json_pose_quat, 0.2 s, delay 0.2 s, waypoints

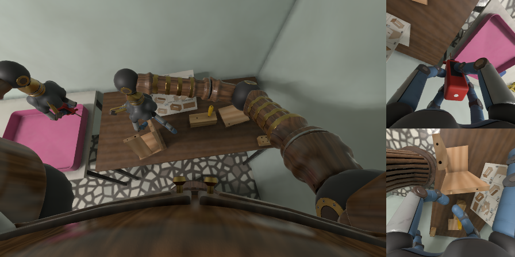R 459 231 377, 0 0 -100, 92 -40 0, 16, tips 0 -18 163, 145 0 158, 0 18 163, -146 0 157. L 504 623 419, 19 17 -97, -98 8 -18, 31, tips 0 25 176, 15 -12 173, -21 -25 176, -34 13 179. Base. Camera 97 8 1078, 42 1 -91, 2 -100 0
{"right": {"position": [0.459, 0.231, 0.377], "rotation": [0.001, -0.838, -0.546, -0.001], "gripper": 0.016, "thumb": [0.000, -0.018, 0.163], "index": [0.145, 0.000, 0.158], "middle": [0.000, 0.018, 0.163], "ring": [-0.146, 0.000, 0.157]}, "left": {"position": [0.504, 0.623, 0.419], "rotation": [0.130, -0.678, 0.723, -0.005], "gripper": 0.031, "thumb": [0.000, 0.025, 0.176], "index": [0.015, -0.012, 0.173], "middle": [-0.021, -0.025, 0.176], "ring": [-0.034, 0.013, 0.179]}, "base": [0.000, 0.000, 0.000]}

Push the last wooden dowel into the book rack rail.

{"right": {"position": [0.461, 0.226, 0.378], "rotation": [0.002, -0.838, -0.546, -0.002], "gripper": 0.019, "thumb": [0.000, -0.020, 0.163], "index": [0.146, 0.000, 0.157], "middle": [0.000, 0.020, 0.163]}, "left": {"rotation": [0.130, -0.673, 0.728, -0.002], "gripper": 0.016, "thumb": [0.005, -0.003, 0.157], "index": [-0.012, -0.003, 0.154], "middle": [-0.010, 0.015, 0.150], "ring": [0.022, 0.006, 0.135]}}
